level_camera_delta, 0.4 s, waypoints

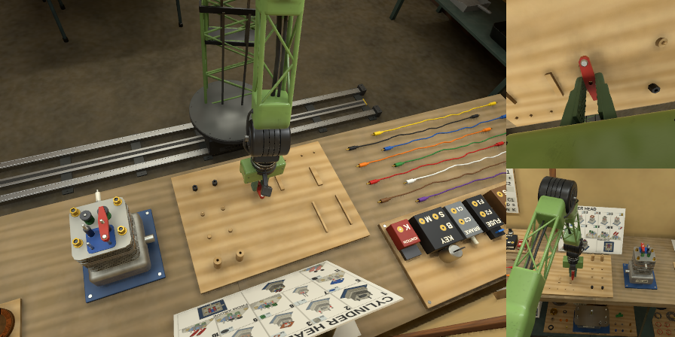R 88 826 451, 0 100 0, -94 0 -34, 17. Base. Camera 864, 8 85 53, 100 -9 0

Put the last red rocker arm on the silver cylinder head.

R386409434500500500483 B500500500
